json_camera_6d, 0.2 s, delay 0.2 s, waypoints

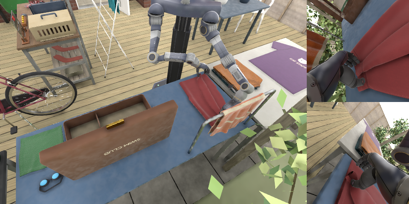R 423 -245 1429, 21 71 67, 89 -43 17, 51, tips 15 14 125, 21 80 125, 4 80 126, -12 80 122, -28 82 109. L 514 96 1176, 3 78 63, 89 -31 34, 53, tips 15 -13 124, 21 -81 125, 4 -80 125, -13 -81 122, -28 -82 110. Base. Camera 1806, 2 -61 -79
{"right": {"position": [0.423, -0.245, 1.429], "rotation": [-0.412, -0.560, 0.718, 0.886, -0.429, 0.174], "gripper": 0.051, "thumb": [0.015, 0.014, 0.125], "index": [0.021, 0.080, 0.125], "middle": [0.004, 0.080, 0.126], "ring": [-0.012, 0.080, 0.122], "little": [-0.028, 0.082, 0.109]}, "left": {"position": [0.514, 0.096, 1.176], "rotation": [-0.464, -0.544, 0.699, 0.885, -0.312, 0.345], "gripper": 0.053, "thumb": [0.015, -0.013, 0.124], "index": [0.021, -0.081, 0.125], "middle": [0.004, -0.080, 0.125], "ring": [-0.013, -0.081, 0.122], "little": [-0.028, -0.082, 0.110]}, "base": [0.000, 0.000, 0.000]}

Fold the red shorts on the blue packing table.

{"right": {"position": [0.427, -0.247, 1.431], "rotation": [-0.401, -0.571, 0.716, 0.879, -0.461, 0.125], "gripper": 0.051, "thumb": [0.015, 0.014, 0.125], "index": [0.021, 0.079, 0.125], "middle": [0.004, 0.080, 0.126], "ring": [-0.012, 0.080, 0.122], "little": [-0.028, 0.082, 0.109]}, "left": {"position": [0.518, 0.096, 1.176], "rotation": [-0.458, -0.553, 0.695, 0.887, -0.333, 0.320], "gripper": 0.052, "thumb": [0.015, -0.013, 0.124], "index": [0.021, -0.080, 0.125], "middle": [0.004, -0.080, 0.125], "ring": [-0.013, -0.081, 0.122], "little": [-0.028, -0.082, 0.110]}, "base": [0.000, 0.000, 0.000]}
